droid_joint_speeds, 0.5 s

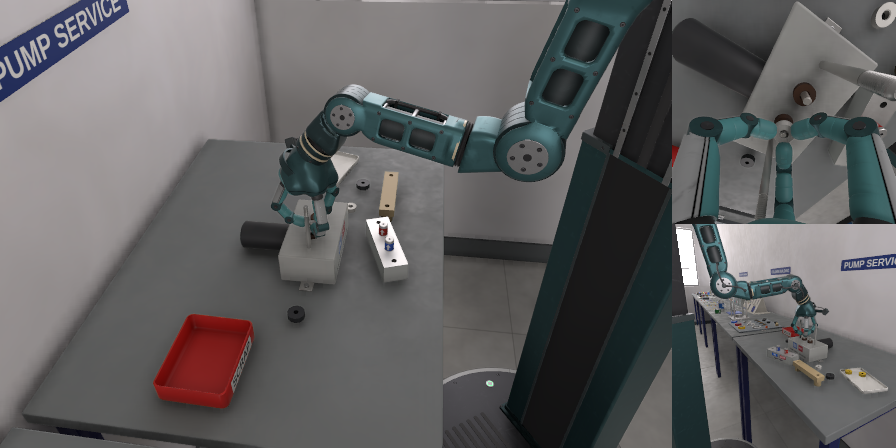R joints 46 5 95 8 -60 167, 365 -277 80, 0 0 -100, -82 57 0, 18, tips 0 -18 136, 15 9 136, -15 8 136. Torso joints 825. Base. Camera 643 434 687, -33 -71 -62, -90 44 -3

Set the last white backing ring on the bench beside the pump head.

[0.04, -0.15, 0.55, 0.07, -0.41, -0.08, 0.98, 0.000, 0.000, 0.000, 0.004, 0.004, 0.002, -0.004, 0.003, 0.002, 0.000, 0.000, 0.000, 0.000]
